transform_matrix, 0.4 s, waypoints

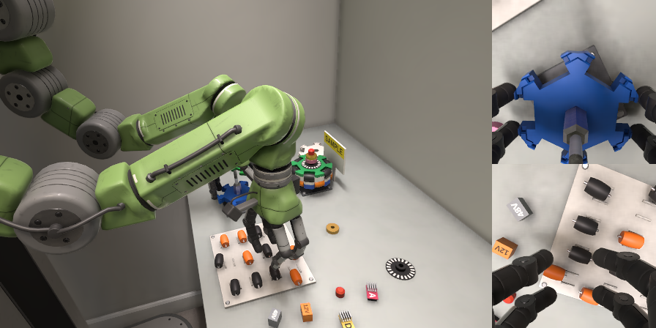R 430 -227 84, -5 -2 -100, -27 96 0, 32, tips 18 -24 146, 18 24 146, -18 24 146, -18 -24 146. L 442 30 39, 0 -1 -100, -81 58 -1, 99, tips 18 59 148, 18 -56 147, -18 -56 147, -18 59 147. Base. Camera 285 -613 513, 24 83 -51, 94 -33 -10
right matrix: -0.962 -0.268 -0.046 0.430 -0.268 0.963 -0.015 -0.227 0.049 -0.003 -0.999 0.084; gripper: 0.032; thumb: 0.018 -0.024 0.146; index: 0.018 0.024 0.146; middle: -0.018 0.024 0.146; ring: -0.018 -0.024 0.146
left matrix: -0.580 -0.815 0.003 0.442 -0.815 0.580 -0.009 0.030 0.006 -0.007 -1.000 0.039; gripper: 0.099; thumb: 0.018 0.059 0.148; index: 0.018 -0.056 0.147; middle: -0.018 -0.056 0.147; ring: -0.018 0.059 0.147
base: 0.000 0.000 0.000

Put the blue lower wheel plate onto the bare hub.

right matrix: -0.756 -0.648 -0.089 0.442 -0.643 0.762 -0.083 -0.242 0.122 -0.005 -0.993 0.073; gripper: 0.033; index: 0.018 0.024 0.147; middle: -0.018 0.024 0.147; ring: -0.018 -0.024 0.147
left matrix: -0.578 -0.816 -0.004 0.440 -0.816 0.578 -0.001 0.044 0.003 0.003 -1.000 0.061; gripper: 0.121; thumb: 0.018 0.069 0.147; index: 0.018 -0.069 0.147; middle: -0.018 -0.068 0.147; ring: -0.018 0.070 0.147
